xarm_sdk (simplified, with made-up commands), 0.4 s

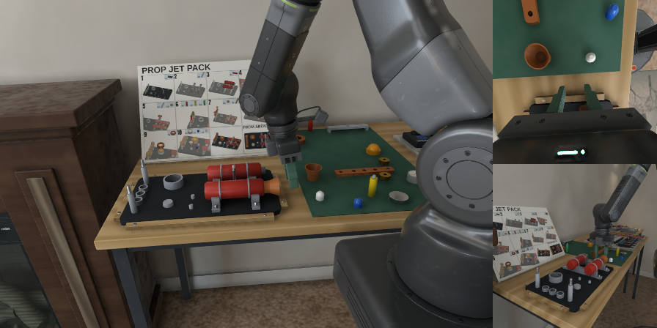R 420 136 843, -1 -16 -99, -100 5 0, 36. Camera -235 312 1229, 89 -9 -45, -13 -99 -4
arm.set_servo_cartesian([420.2, 136.3, 842.6, 179.8, -9.5, -92.8])
arm.set_gripper_position(281)

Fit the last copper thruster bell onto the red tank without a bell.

arm.set_servo_cartesian([457.7, 102.1, 860.5, 179.8, -25.8, -91.0])
arm.set_gripper_position(435)
